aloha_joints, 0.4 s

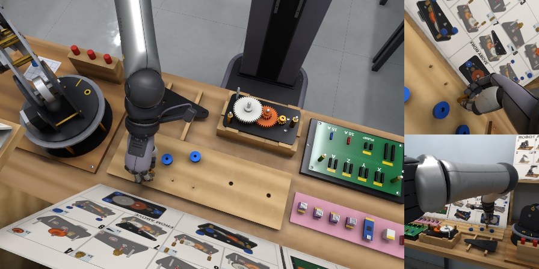R joints 96 36 55 67 -100 -32 44, 660 -199 43, 0 0 -100, 100 2 0, 10, tips 13 28 104, 20 50 105, 5 51 105, -8 34 55. Torso joints 727. Base. Camera 809 -19 661, -39 -14 -91, -31 95 -2
[1.668, 0.622, 0.962, 1.168, -1.745, -0.557, 0.772, 0.12, 0.013, 0.028, 0.104, 0.020, 0.050, 0.105, 0.005, 0.051, 0.105, -0.008, 0.034, 0.055, 0.727, 0.000, 0.000, 0.000]

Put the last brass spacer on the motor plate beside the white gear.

[1.667, 0.622, 0.963, 1.168, -1.745, -0.557, 0.771, 0.00, 0.013, 0.031, 0.105, 0.020, 0.045, 0.105, 0.005, 0.048, 0.105, -0.008, 0.034, 0.055, 0.727, 0.000, 0.000, 0.000]
